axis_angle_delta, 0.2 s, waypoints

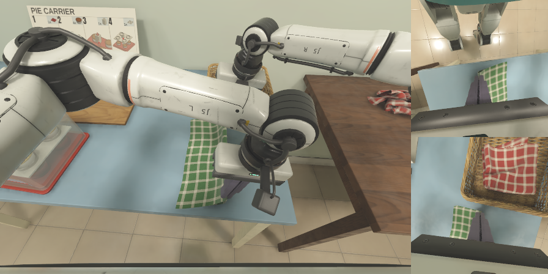R 586 -66 886, 17 21 -96, -1 -98 -21, 2. L 299 -52 884, 1 20 -98, 4 98 20, 2. Base. Head 0 52. Camera 145 0 1297, 62 0 -79, 0 -100 0

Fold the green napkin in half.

right position: -0.1 -1.5 -1.5; rotation: 1.00 0.04 -0.03 1.0; gripper: 0.1
left position: -0.1 -1.4 -1.4; rotation: 0.90 -0.43 0.02 1.1; gripper: 0.0
base: 0.0 0.0 0.0
head: -0.1 0.0
